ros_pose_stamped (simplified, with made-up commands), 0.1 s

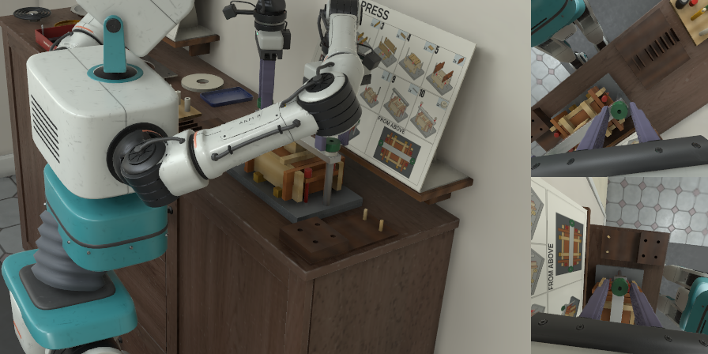R 466 -141 167, 0 0 -100, -100 -6 0, 45. L 443 94 165, 0 0 -100, 40 92 0, 45. Base. Camera -438 -1458 913, 44 77 -46, 88 -48 5
right_pose: {position: {x: 0.4658, y: -0.1408, z: 0.1665}, orientation: {x: 0.726, y: -0.687, z: 0.002, w: 0.001}}
right_gripper: {position: 0.0445}
left_pose: {position: {x: 0.4428, y: 0.0945, z: 0.1650}, orientation: {x: -0.202, y: -0.979, z: -0.001, w: 0.001}}
left_gripper: {position: 0.0448}
base: {forward: 0.0000, left: 0.0000, turn_left: 0.000}

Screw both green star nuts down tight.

right_pose: {position: {x: 0.4654, y: -0.1409, z: 0.1664}, orientation: {x: 0.875, y: -0.484, z: 0.002, w: 0.000}}
left_pose: {position: {x: 0.4425, y: 0.0946, z: 0.1661}, orientation: {x: 0.051, y: -0.999, z: 0.000, w: 0.001}}
base: {forward: -0.0002, left: 0.0001, turn_left: 0.000}
